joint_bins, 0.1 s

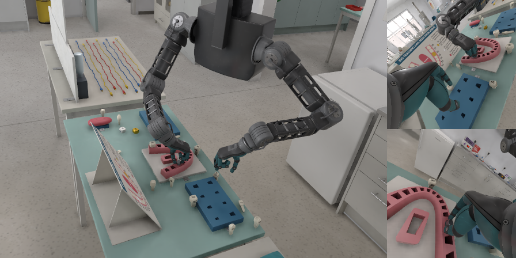R joints 32 8 -53 77 -113 92 91, 390 41 64, -1 0 -100, -74 67 1, 11, tips 16 25 125, 16 58 126, 6 44 70, -10 41 63. L joints -5 59 -9 118 77 -61 -36, 419 280 170, 1 -1 -100, -51 86 -1, 28, tips 15 -17 124, 15 -77 125, 6 -44 74, -10 -40 66. Torso joints 465. Base. Camera 1443 750 1082, -71 -44 -55, -58 81 9

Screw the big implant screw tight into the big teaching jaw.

128 128 128 128 128 128 128 31 124 129 128 132 127 128 128 128 128 128 128 128 128 128 128 128 128 128 128 75 128 128 128 128 128 128 128 128 128 128 128 128 128 128 128 128
